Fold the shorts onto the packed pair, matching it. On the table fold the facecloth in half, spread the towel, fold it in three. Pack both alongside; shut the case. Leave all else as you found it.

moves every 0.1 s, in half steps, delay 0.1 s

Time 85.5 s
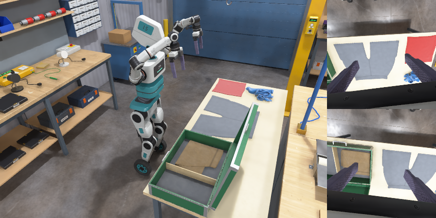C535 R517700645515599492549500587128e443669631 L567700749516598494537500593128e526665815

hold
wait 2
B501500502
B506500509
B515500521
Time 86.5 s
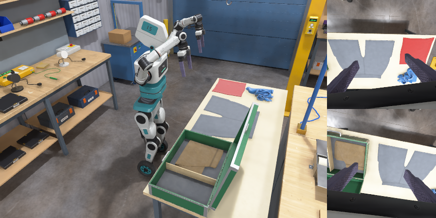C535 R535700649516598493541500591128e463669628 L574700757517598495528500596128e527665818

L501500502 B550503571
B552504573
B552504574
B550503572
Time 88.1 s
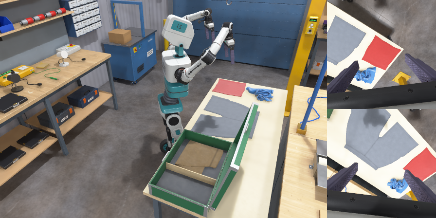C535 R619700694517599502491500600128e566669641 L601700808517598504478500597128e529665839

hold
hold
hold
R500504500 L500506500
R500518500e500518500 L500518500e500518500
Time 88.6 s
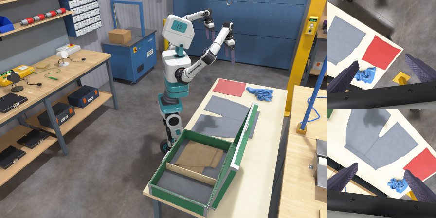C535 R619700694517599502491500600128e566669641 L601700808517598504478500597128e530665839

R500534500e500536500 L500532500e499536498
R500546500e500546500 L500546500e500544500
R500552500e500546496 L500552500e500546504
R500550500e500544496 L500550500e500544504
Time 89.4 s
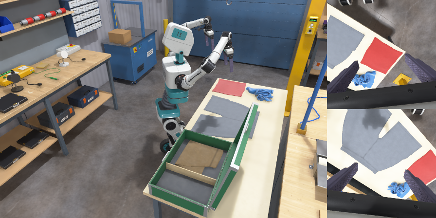C535 R619718694517599502491500600128e567685640 L601718808517598504478500597128e529681840

R500518500e499526507 L500518500e501526493
R500504500 L500504500
hold
hold
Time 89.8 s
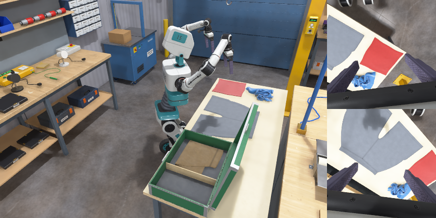C535 R619721694517599502491500600128e567691641 L601721808517598504478500597128e530686839

hold
R523532499499504498460 L505532487499500503460
R548562500500510494460 L508562473499498503460
R558574500500512494460 L511572469499498503460
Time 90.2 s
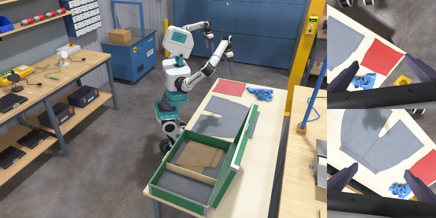C535 R622726694518598501493500600127e567691641 L601726806516599504477500597128e530687839

R556570499500510494460e517518495 L509570468500498504500e524520512
R554570499499510492460 L509570468498498505460
R554572499499512492500 L510572468497498503460
R554572499499512492500 L511570469499498503472
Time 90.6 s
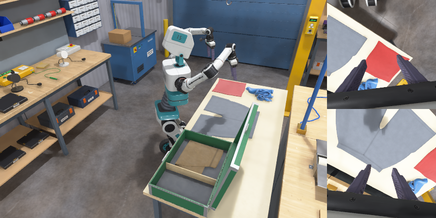C535 R634741694523597498502502600056e572696640 L603742799513599503476500597073e535690841

R554570499499510492500 L509570468499498503500
R554570499499510492500 L509570468497498503500e526508494
R554570499499510492500 L509570470497498503500e526508489
R554570499501510491500e522518512 L509570468e530510488
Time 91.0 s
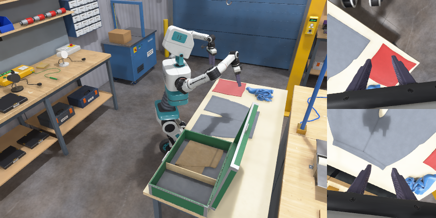C535 R646757694528596495510502599056e578701640 L605757793510599503474500597056e541693840

R556570499501512493500 L509570468499498503500e533512486
R556570499499512492500 L509570468497498503500e535514485
R554570499499510492500 L511572469497498503500e537516485
R554570499499510492500 L511570469497498503500e538516482
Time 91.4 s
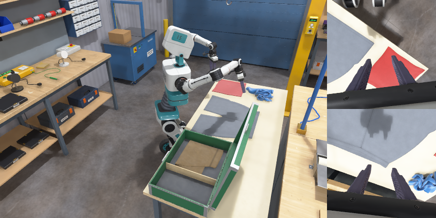C535 R658773693532594491519502598056e584705644 L607773786507600502473500596056e548695837

R554570499499510492500 L509570468499498503500e539518480
R554570499499510492500e534542520 L509570468499500503500e538520478
R554568499501512491500e535552518 L509570468497500503500e539522475
R554570499501512491500 L509570470497498503500
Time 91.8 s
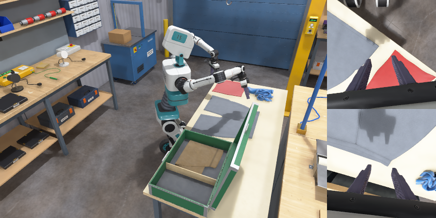C535 R670788693536592488527502596056e591713649 L609788779505600501472500596056e557699832

R554570499499510492500 L509570470499498503500
R554570499499510492500 L511570469499498503500
R556570499499510492500 L510570468499498503500
R556570499499510492500 L509570468499498503500
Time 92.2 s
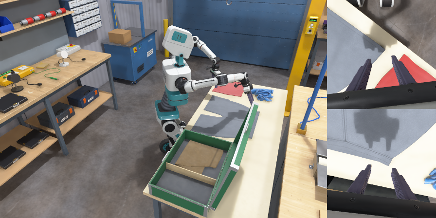C535 R682804693540590484535501594056e598723656 L611804772502600501470500595056e566706826

R549564499499510492500 L507564471499498503500e533532469
R530538499 L506540482e518518480
R511512500501502497500 Le504504494
hold
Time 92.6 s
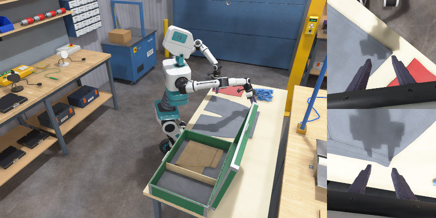C535 R690815692542589481540501592056e602733664 L613815767500600501469499595056e573712820

hold
R507518495 L502522499498500501500
R513536490 L504542498
R513544490 L504550498
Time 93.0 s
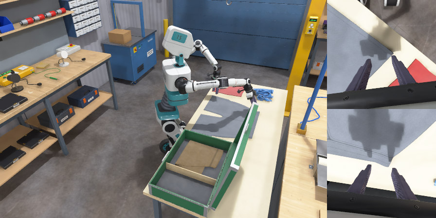C535 R691817692543588481540500591056e602734665 L613818767500600500469500595056e573713820

R512542488 L504548498e517540504
R512542488499500498500 L504546498
R513540490 L504544500
R508526494 L504528498
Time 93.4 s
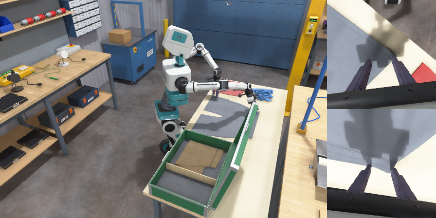C535 R694827689543588481540500591056e604741667 L614828767500600500469500595056e577721820

hold
hold
hold
L500500500
R502504499 L500502500
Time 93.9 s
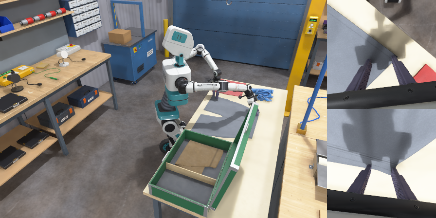C535 R695829689543588481540500591056e604743668 L614831766500600500469500595056e578723819

R504506498 L500506500
R504510498 L500508500
R504510498 L500506500
R506510498 L500506500
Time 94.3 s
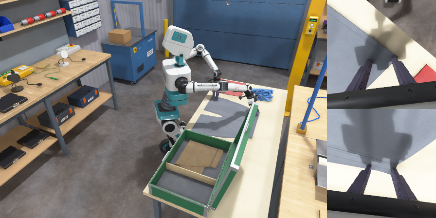C535 R695830689543588481540500591056e604744668 L614831766500600500469500595056e578724819

R506514498
R504514498 L500508500
hold
hold
L500506500
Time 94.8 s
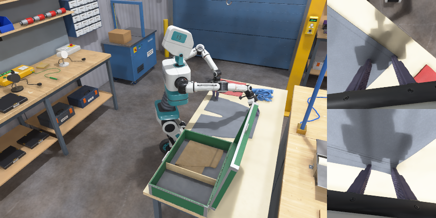C535 R696830689543588481541500591056e604745669 L614831766500600500469500595056e578724819

R502512499
L500508500
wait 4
R503512497500500500492 L500506500500500500491
R502512495 L501506497
R500512494500500500490 L500508496498500501490
R500512494 L502508495
R500514494501500502490 L500506496500500500490
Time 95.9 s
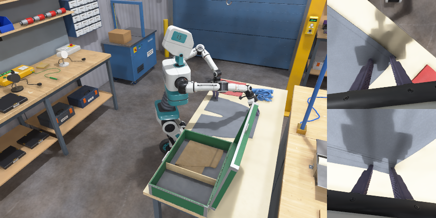C535 R696830688544588481540500591046e604745668 L614831766500600499469501595046e578724819

R499514492501500502490 L502508495500500500490
R499514492500500500496 L502508495500502500495
R499514492 L502506495
R499514492499502503493 L502506495500500500494
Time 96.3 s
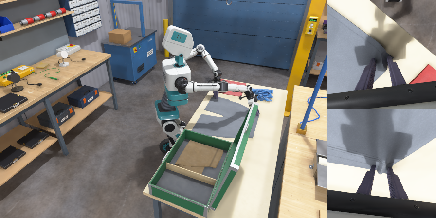C535 R695830687544588481540499592033e604745667 L614831765500600500469500595032e579724818

R498514490 L502508495
R497514493500500500494 L500508496500500500494
R496514491500500500500 L500508496
R496514491499500503494 L500508496499500503494
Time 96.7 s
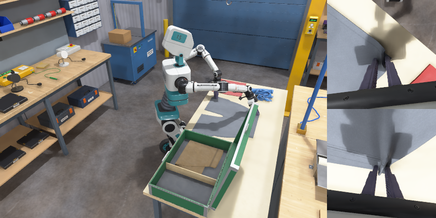C535 R695830687544588481540499591020e604744666 L615831764501600500469501595021e579724817

R496514491 L501508493
R498514490499500503495 L502508495500500500495
L502508495
R495514489500502500496 L500508496500500500496
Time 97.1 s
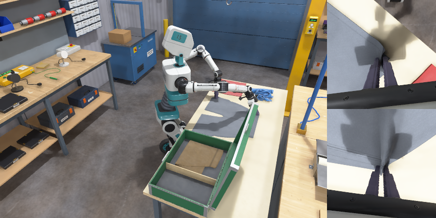C535 R695830686544588481540500592010e604744665 L615831763500600499469501595010e579725816

R495514489 L500508496
R497516488 L500508496
R497516488497500503500 L501510493
R495514489
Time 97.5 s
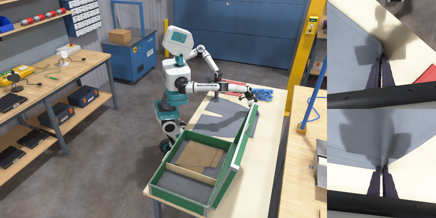C535 R694830685545588482540499591007e603743664 L615831762500600499469501595004e579725816

R496516491 L498508496
R499516492
L499508498
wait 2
R495502487501502502500e497504482 L496482491501504502500
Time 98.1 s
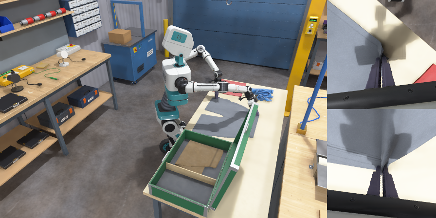C535 R694830685544588481540499591007e603743664 L616831762500600499469501595004e580725815

R492488480e493498468 L493458483
R491476478503500501500 L492442480500504500500
R491466484504500498500 L491440482500506500500
R492466486504500498490 L493442483501506502500
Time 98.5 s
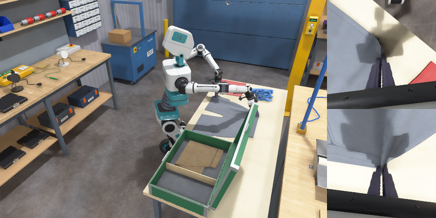C535 R693827682543588483541498591006e602742658 L614824759500600500471500596004e578721815

R493468483504500500500 L493444483501504502500
R493474483 L492448480501506502500
R492478486504500500500 L487454475501506502500
R493482488504500500500 L487458473500506500500e493476483
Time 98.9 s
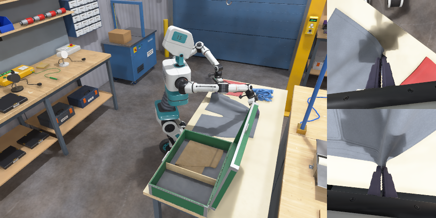C535 R691820678544589485541495591005e600738652 L613811755500600500475500597004e576715814

R494482485504500500500 L489458472500506500500e491474484
R492482486504500500500 L487458473500508500500
R494482485506500500500 L487456475501508502500
R494482485 L487456473499506503500
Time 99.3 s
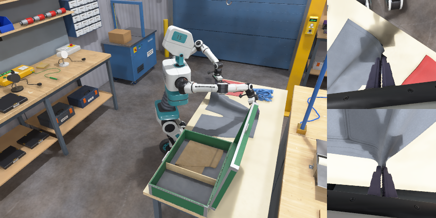C535 R689816675544589488541492591005e598736647 L610802749500600500480500598004e574710811

R492482486504500500500 L489458472500506500500
R492482486506500500500 L487458473500506500500
R494482485506500500500 L487458473500506500500
R491484482506500500500 L485460465498508501500
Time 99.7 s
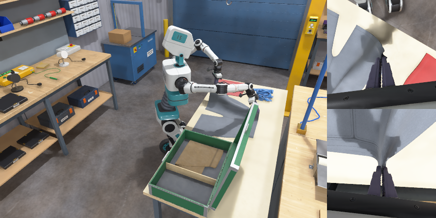C535 R688812672544589492541488591005e595734641 L607792743499600500485500599004e573707807

R489486479506500500500 L482462456494512500500
R488488477508500499500 L479462455494512500500e492484480
R489488479508500499500 L479462455494512500500
R489488479508500499500 L478464453494512500500
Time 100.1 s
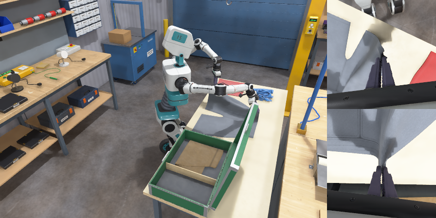C535 R685809668544590497541483590005e591733635 L603784735499600497492503600004e572704803

R488486477508500499500 L479464455494510500500
R488486477510500498500 L478462453494510500500
R488486477510500498500 L476464452494512500500
R487492475511498500500 L477474449491510499500
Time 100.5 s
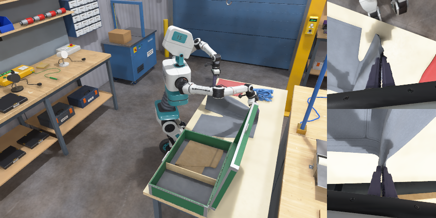C535 R683806663545589502540477589005e586733628 L599775724499600493501508600004e571702798

R486496471513500499500 L476482447489508500500
R483500468514500498500 L475484445489508500500
R483498468515500500500 L477484445490508502500e496496474
R484498467515500500500 L477484445490508502500
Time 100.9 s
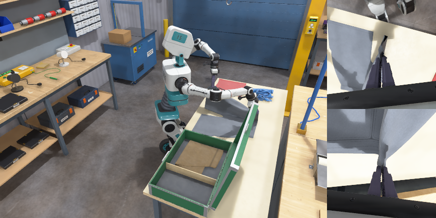C535 R679805657546588511540469586005e580735621 L593771713498599486508514599004e570701794

R485498469515500500500 L479486448489506500500
R491498482 L484490467492504501500
hold
R501500502500500500500 L500500500
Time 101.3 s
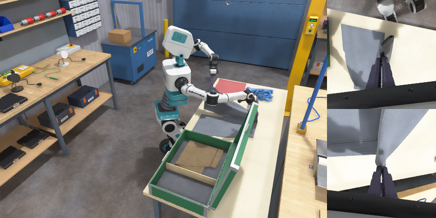C535 R676804651546587519540460583005e574738616 L589768703497598480512521597004e570701789

R500500500
hold
hold
hold
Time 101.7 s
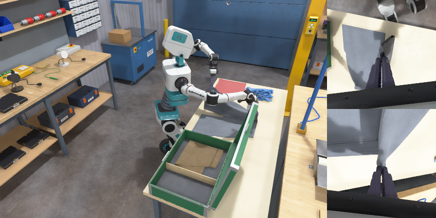C535 R676804651546587519540460583005e574738616 L589768702496598479512521597004e570701789

hold
hold
hold
hold
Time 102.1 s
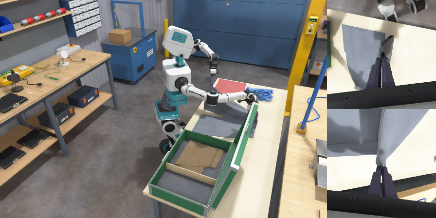C535 R676804651546587519540460583005e574738616 L589768702496598479512521597004e570701789

hold
hold
hold
R491508484504498498500 L502504488497500499500
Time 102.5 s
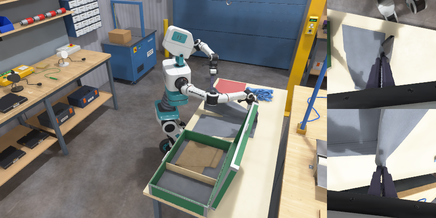C535 R676804651546587519540460583005e574738616 L589768702496598479512521597004e570701789

R483518468508496499500 L505508476496500500500
R480522461511494500500 L505510470494500500500
R482522462509494501500 L507508471494500500500
R481522465508494499500 L506508472494500500500
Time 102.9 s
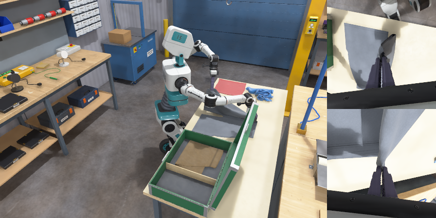C535 R673807646546585524537457582005e570741612 L590769698496597476512524596004e571703787

R481522465508494499500 L506508472493500499500
R482526466507494501500 L506510478
R483530470507494501500 L507512484496500500500
R486532471506494500500 L508512488494500500500
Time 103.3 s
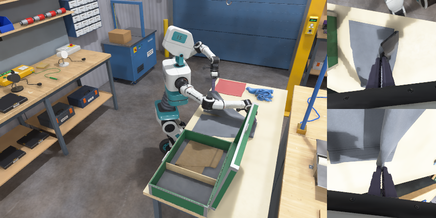C535 R669812638544584531534452581005e565744609 L591771693497596473512528595004e572705783

R486532471506494500500 L508510488494500500500
R484532472506494500500 L506510489496500502500
R484532472506496500500 L506510489496500502500
R489524479504496498500 L504508490496500500500
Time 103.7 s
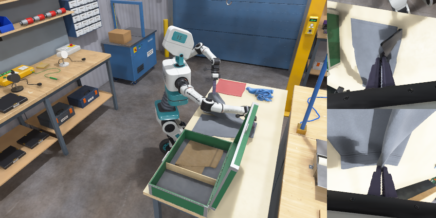C535 R666820632543582537530448580005e564747608 L593774690496595469512531594004e573708783

R495516487502496499500 L503506492
R495512493503498501500e499518503
R496512495503498501500e494534500 L503504497498500501500
R494514490502498499500e493544499 L502504495
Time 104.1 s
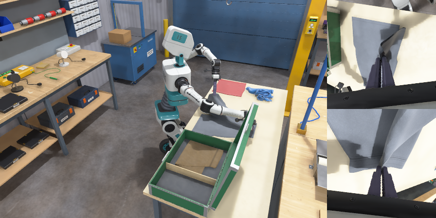C535 R664824629542581540528446579005e563750608 L593775688496594467512533594004e574709782

R494510485e493534499
R496504491502500499500e496518500 L499500498
hold
hold
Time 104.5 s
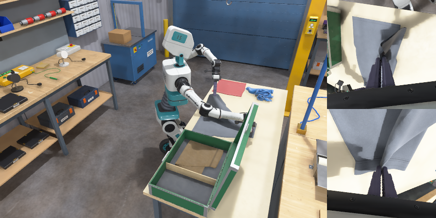C535 R663826626542581542527445579005e562757608 L594776688496594467512534593004e574710782

hold
hold
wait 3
R498498494496500502510
R495496489491500504523
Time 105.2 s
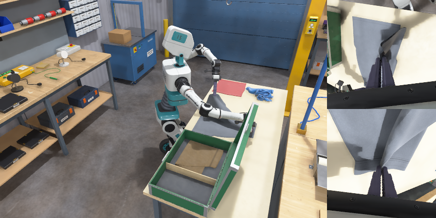C535 R663826626542581541527445579005e562757608 L594776688496594466512534593004e574710782

R491496484488500503500
R490496480488500503535
R487498475487500505500
R483498470487500505513
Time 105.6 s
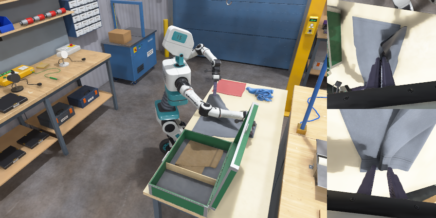C535 R661825622540585534529453584039e561755607 L594776688496594466512534593004e574710782

R481496465487500505500
R477490460486500503500
R477480464488500503500
R477472471491500504500 L500500500
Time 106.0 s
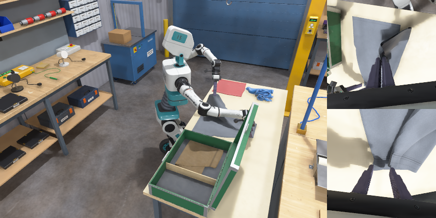C535 R656824614537590525530463588044e558754606 L594776688496594466512534593004e574710782

R479468474493500503500
R478466479493498503500
R479460491491500504500
R476452505489500505500
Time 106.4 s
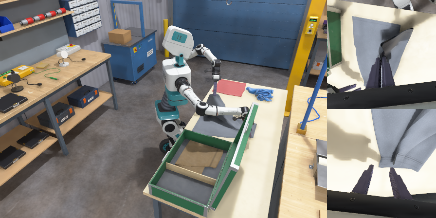C535 R652816609534592520531469590044e554751604 L594776687496594466512534593004e574710782

R477446512489500505500
R477448512489500505500
R477448512489500505500
R477450512489500505500
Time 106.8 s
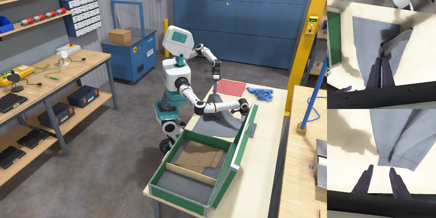C535 R647805612532594511532478592044e551748603 L594776688496594466512534593004e574710782

R486470508493500503500
hold
R500502500
hold
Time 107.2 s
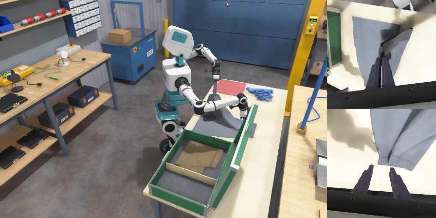C535 R644799613530595507532483593044e550747602 L594776687496594467512534593004e574710782

hold
hold
R472482520495490504512
R443464541492482508500
R433454547491478510500
